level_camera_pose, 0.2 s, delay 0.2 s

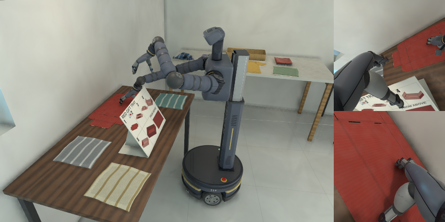R -311 920 1709, 4 100 1, -99 4 -15, 96, tips 15 -37 106, 21 130 107, 4 130 108, -13 131 104, -30 124 85. L -159 538 1450, 0 100 0, 99 0 -11, 96, tips 15 12 123, 21 -106 124, 4 -106 125, -13 -107 122, -28 -104 102. Base. Camera 1703, -1 50 87, 100 1 0
R422730677504600501401504485096t500500500i500500500m500500500r500500500l500500500 L460634613500600500599500489096t500500500i500500500m500500500r500500500l500500500 B500500500

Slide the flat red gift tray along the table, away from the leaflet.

R426727667501600500401501490096t499500499m500499501l500501499
